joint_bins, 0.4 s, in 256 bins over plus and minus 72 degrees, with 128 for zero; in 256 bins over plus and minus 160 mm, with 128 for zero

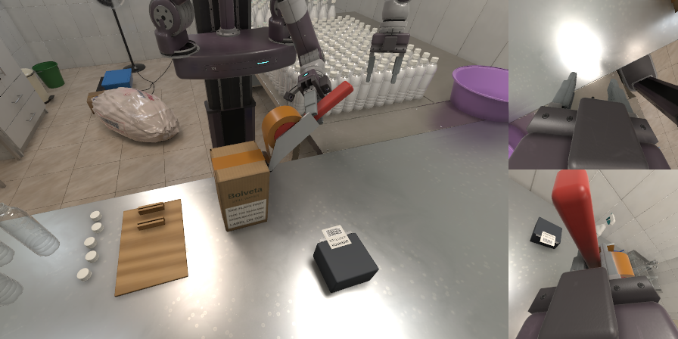R joints -60 45 30 77 90 -73 -85, 476 109 338, 90 -36 -26, -1 -60 80, 27. L joints 46 -2 44 100 32 33 -111, 351 397 344, 30 -11 -95, -62 -78 -11, 60. Torso joints 928. Base. Camera 952 -189 690, -68 19 -71, 28 96 -1

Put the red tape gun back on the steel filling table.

129 131 130 127 126 130 134 0 128 128 128 128 128 128 128 163 128 128 128 128
